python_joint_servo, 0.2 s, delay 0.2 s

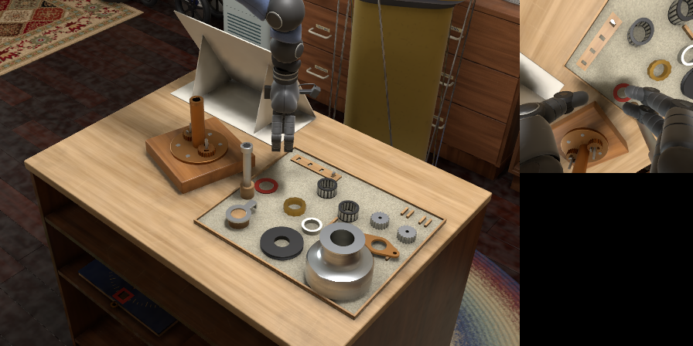R joints 90 47 -109 114 -73 -8 148, 652 -258 121, 0 -1 -100, 99 15 -1, 55, tips 0 -40 164, 15 38 166, -15 38 166. Torso joints 840. Base. Camera 2101 -9 1175, -77 -16 -62, -21 98 0
arm.servo_j([1.567, 0.814, -1.904, 1.992, -1.276, -0.143, 2.574])
arm.gripper.move(0.055)
arm.move_thumb(0.000, -0.040, 0.164)
arm.move_index(0.015, 0.038, 0.166)
arm.move_middle(-0.015, 0.038, 0.166)
torso.move(0.840)
base.move(0.000, 0.000, 0.000)

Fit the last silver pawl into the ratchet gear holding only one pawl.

arm.servo_j([1.542, 0.629, -1.930, 1.884, -1.227, -0.136, 2.269])
torso.move(0.838)
